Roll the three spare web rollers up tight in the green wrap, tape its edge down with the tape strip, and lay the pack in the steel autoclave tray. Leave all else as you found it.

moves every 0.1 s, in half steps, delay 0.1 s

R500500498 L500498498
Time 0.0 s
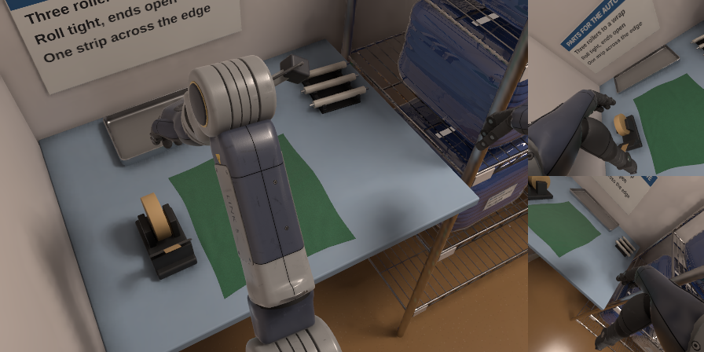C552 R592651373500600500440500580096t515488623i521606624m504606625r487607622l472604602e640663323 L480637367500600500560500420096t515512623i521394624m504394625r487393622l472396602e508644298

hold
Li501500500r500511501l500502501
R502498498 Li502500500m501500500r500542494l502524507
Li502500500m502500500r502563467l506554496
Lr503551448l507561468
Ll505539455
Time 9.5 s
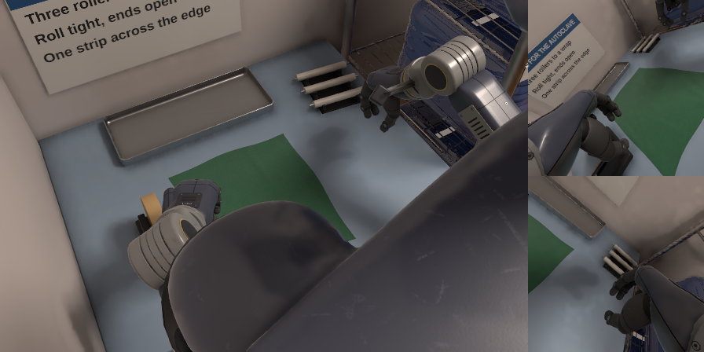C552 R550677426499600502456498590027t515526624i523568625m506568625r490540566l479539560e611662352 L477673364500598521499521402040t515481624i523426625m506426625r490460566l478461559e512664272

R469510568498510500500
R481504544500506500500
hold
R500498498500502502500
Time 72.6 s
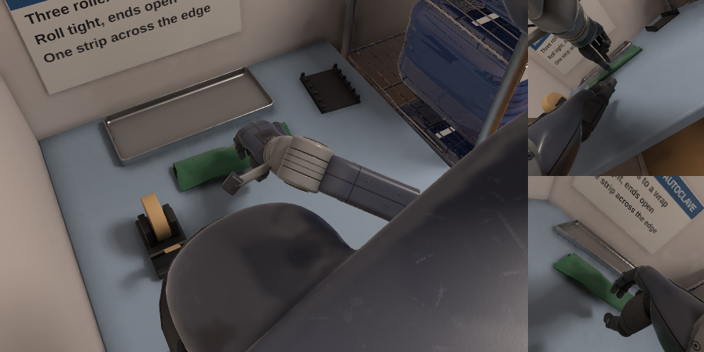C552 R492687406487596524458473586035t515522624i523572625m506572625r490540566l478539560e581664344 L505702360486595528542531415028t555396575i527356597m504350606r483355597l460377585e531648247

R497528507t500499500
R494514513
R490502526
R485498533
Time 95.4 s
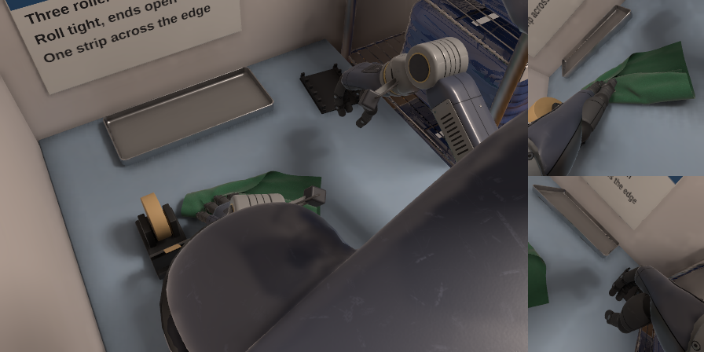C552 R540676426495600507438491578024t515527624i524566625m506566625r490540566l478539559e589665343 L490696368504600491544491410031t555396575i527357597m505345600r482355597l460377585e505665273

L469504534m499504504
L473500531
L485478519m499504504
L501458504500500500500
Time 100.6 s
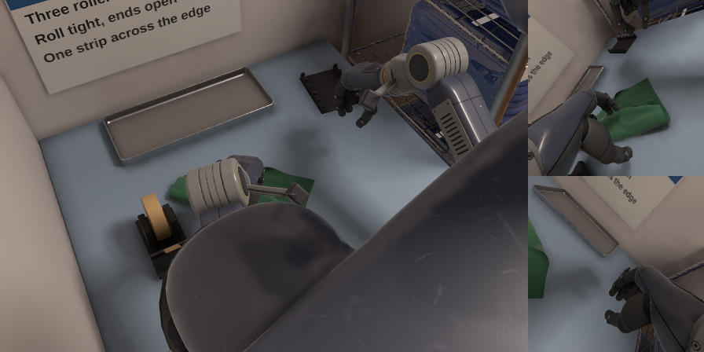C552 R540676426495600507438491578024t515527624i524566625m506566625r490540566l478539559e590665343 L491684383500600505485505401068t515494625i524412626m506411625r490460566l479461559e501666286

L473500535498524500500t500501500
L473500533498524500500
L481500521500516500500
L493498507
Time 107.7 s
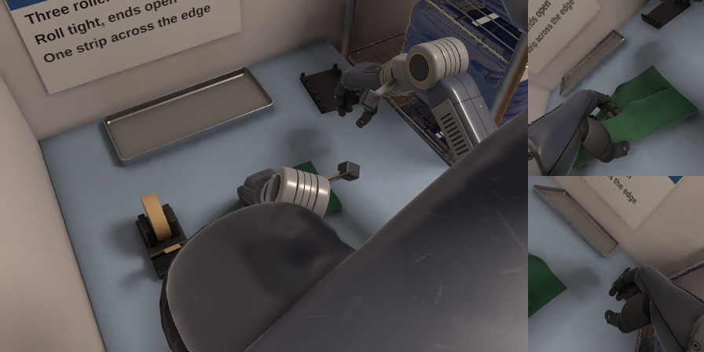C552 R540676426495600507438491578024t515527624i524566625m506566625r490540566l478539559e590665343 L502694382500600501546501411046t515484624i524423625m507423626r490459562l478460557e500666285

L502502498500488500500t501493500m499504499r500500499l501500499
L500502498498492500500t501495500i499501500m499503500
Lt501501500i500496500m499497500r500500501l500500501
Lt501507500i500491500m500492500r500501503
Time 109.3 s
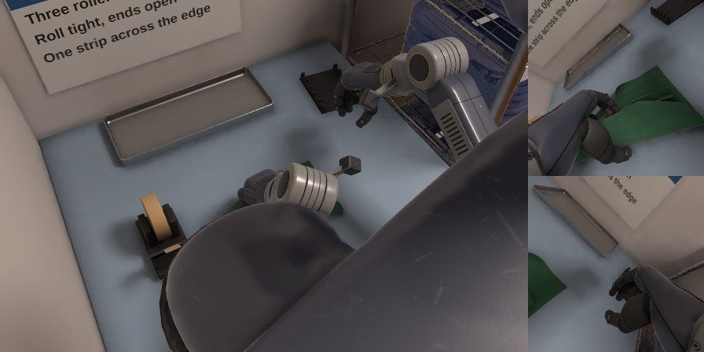C552 R540676426495600507438491578024t515527624i524566625m506566625r490540566l478539559e590665343 L502691382500600500553501415064t515493625i523414625m506414625r490460566l478460559e500666287

L518468462513504506500
L528488438520506513500
L537502421527508516500
L540510414531508515500
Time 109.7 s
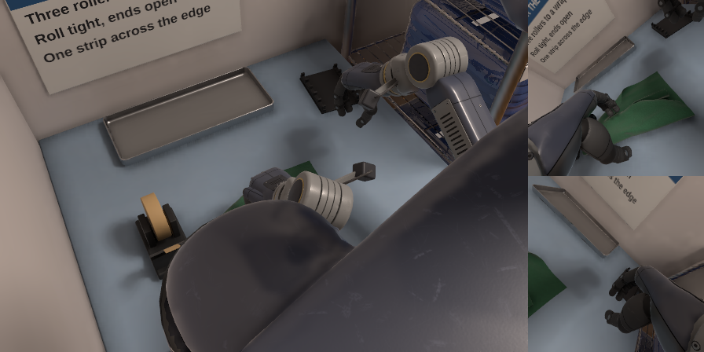C552 R540676426495600507438492578024t515527624i524566625m506566625r490540566l478539559e590665343 L506686373493599512549514414064t515493625i523414625m506414625r490460566l478460559e501664269

L540514414531508517500
L532510436522508512500
L517504471
hold
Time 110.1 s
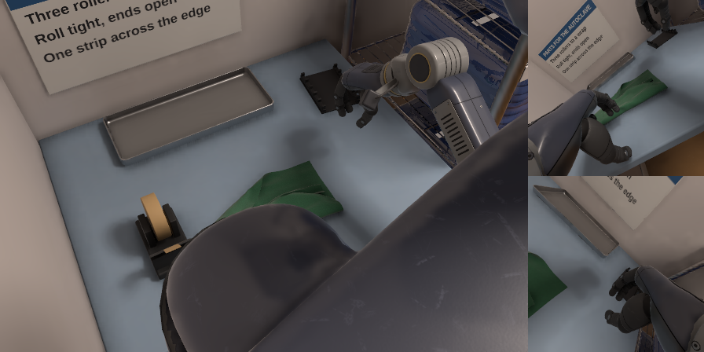C552 R540676426495600507438491578024t515527624i524566625m506566625r490540566l478539559e589665343 L513688359485594531542534416064t515493625i523414625m506414625r490460566l478460559e499656249

L500502502500500500500
hold
hold
Lt507497501i501495500m500499500
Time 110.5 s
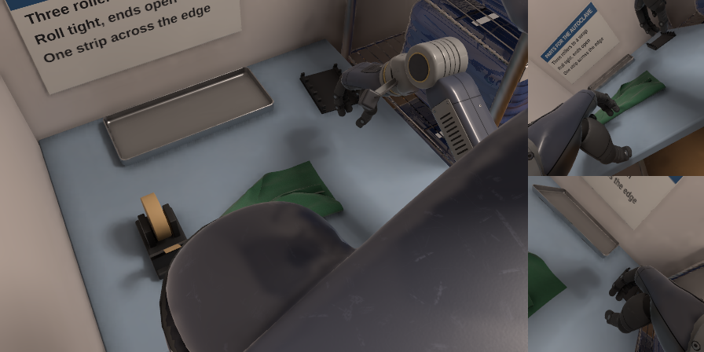C552 R540676426495600507438492578024t515527624i524566625m506566625r490540566l478539559e589665343 L513688359485594531542534416064t515493625i523414625m506414625r490460566l478460559e499656249

Lt534479498i501484498m500487501r500501508l500501502
L502500498t553454485i502461487m500470500r498488538l499499519
Lt547433466i502456479m499451489r494443553l491475542
Lt513427454i502463476m498449477r492400524l482430533
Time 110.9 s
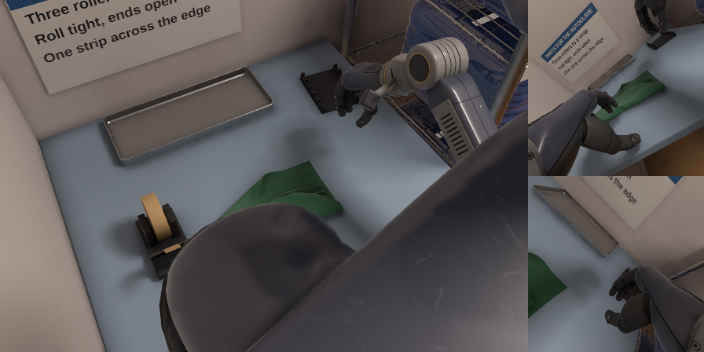C552 R540676426495600507438491578024t515527624i524566625m506566625r490540566l478539559e589665343 L513688359485594531542534416062t549474623i525395623m506399627r490461580l478462564e499656249

Lt490446463i501481485m498466478r494410493l483423508
Li501491491l486445484
Lt492491493i500496496m500495494l498482488
Lt493497499m500498498r500495495l500494494
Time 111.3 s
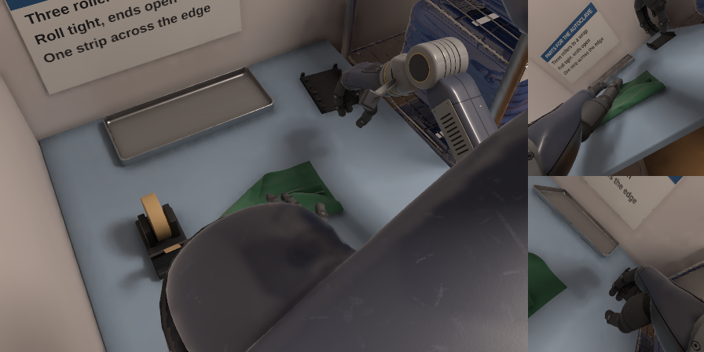C552 R540676426495600507438491578024t515527624i524566625m506566625r490540566l478539559e589665343 L513688359485594531542534416030t561399575i527358599m504348604r482358601l459382590e499656249

L500520500504500501500l501497497
L503554504509500505500
L505574505511500506500t499499500l500498499
L503574506513500506500l500499499
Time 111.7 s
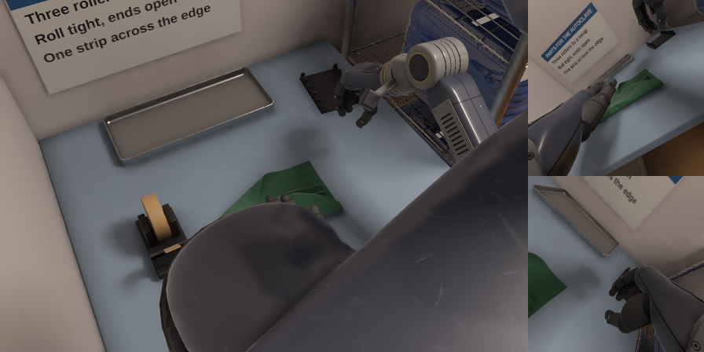C552 R540676426495600507438491578024t515527624i524566625m506566625r490540566l478539559e589665343 L513696360483592535541539417030t555397575i527356597m504347602r482355597l460379586e499656249

L501562504509500505500i500500499l500499499
L500546502
L496528511i500500499
L488512526
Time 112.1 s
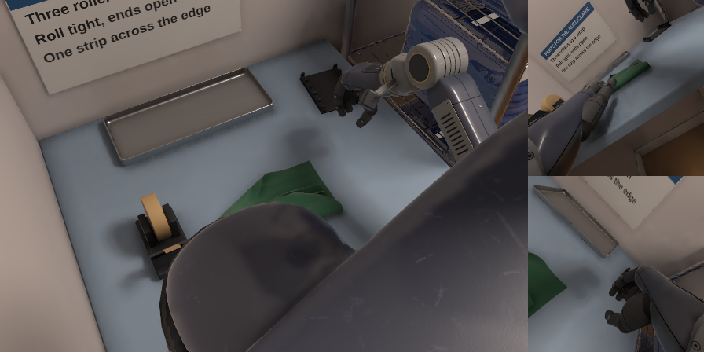C552 R540676426495600507438491578024t515527624i524566625m506566625r490540566l478539559e589665343 L513707361480590539540544420029t556396574i527357597m504347602r482355597l460377585e499657250

L482502536i500501501
L480500536
L482498538i500500501r500501501
L482500538i500501502r500501501
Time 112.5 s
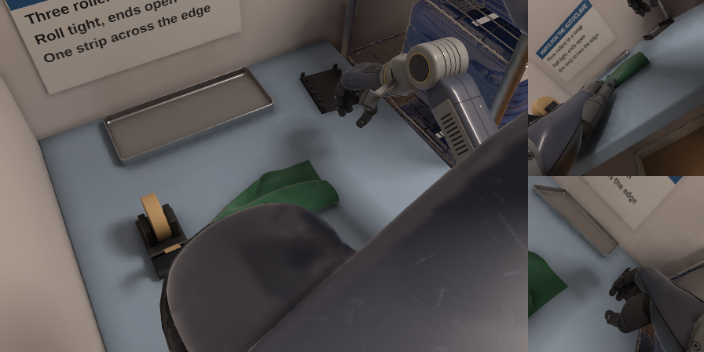C552 R540676426495600507438491578024t515527624i524566625m506566625r490540566l478539559e589665343 L510709368480590540540544420030t555396574i527356596m504346601r482354597l460377585e500660255

L482502536i500501502
L482500536
L490490522i500500499m500503503
L502474498i500501500m500501501
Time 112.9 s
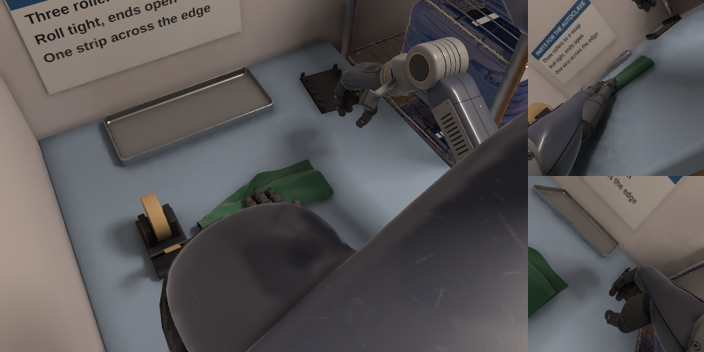C552 R540676426495600507438491578024t515527624i524566625m506566625r490540566l478539559e589665343 L505708377480590539540544420030t555396574i527356597m504347602r482354597l460377585e501662262

L515470469
L527482443m500499499
L524492449
L512498476
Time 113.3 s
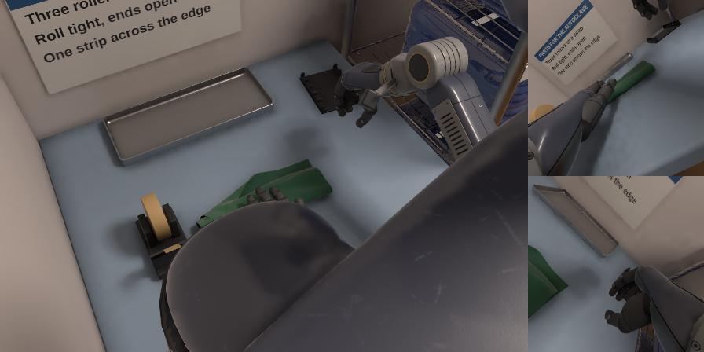C552 R540676426495600507438491578024t515527624i524566625m506566625r490540566l478539559e590665343 L508704371480590539540544419029t555396574i527357597m504347602r482355597l460377585e500660256

hold
L500500500
hold
L499508494
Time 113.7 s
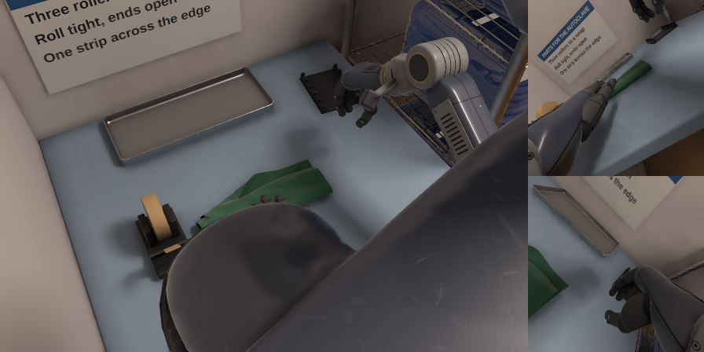C552 R540676426495600507438492578024t515527624i524566625m506566625r490540566l478539559e589665343 L510704368480590539540544419029t555396574i527357597m504347602r482355597l460377585e500659254

L498524488
L494524501
L487512520
L484500535
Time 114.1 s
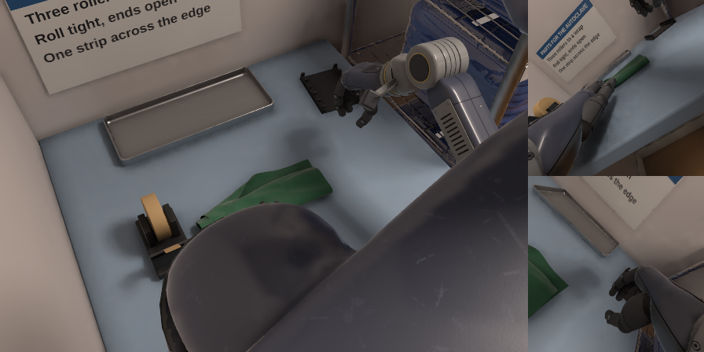C552 R540676426495600507438491578024t515527624i524566625m506566625r490540566l478539559e589665343 L509708369480590539540544419029t555396574i527357597m504347602r482355597l460377585e500660256

L482498538
L482498538
L482498536
L486488525
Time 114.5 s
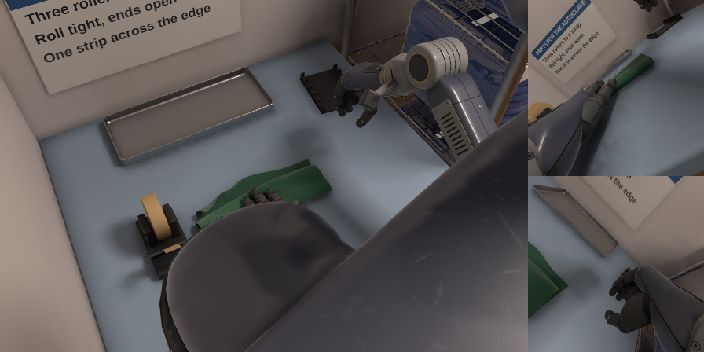C552 R540676426495600507438491578024t515527624i524566625m506566625r490540566l478539559e589665343 L505708376480590539540544419029t555396574i527357597m504347602r482355597l460377585e501662260

L497472507
L511472480
L523484454
L519494456502500500500
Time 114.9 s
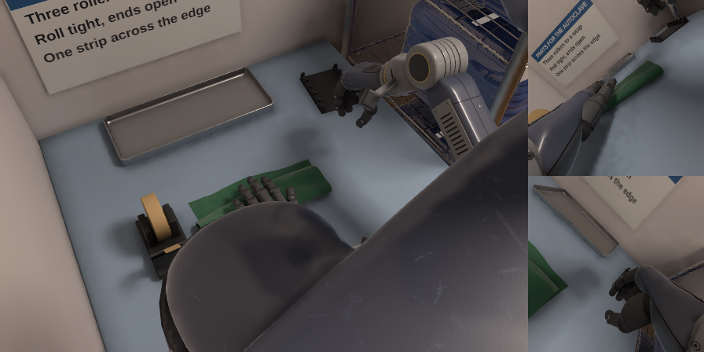C552 R540676426495600507438491578024t515527624i524566625m506566625r490540566l478539559e590665343 L504704378480590539540544419029t555396574i527357596m504347602r482355597l460377585e501662261

L510498478
hold
hold
hold
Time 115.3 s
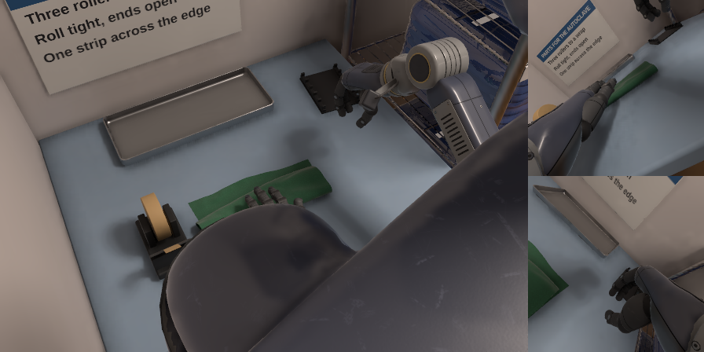C552 R540676426495600507438491578024t515527624i524566625m506566625r490540566l478539559e589665343 L507703372480590540540544420029t555396574i527357596m504347602r482355597l460377585e501660256

hold
hold
L512506474e490494488
L521516454498502500500
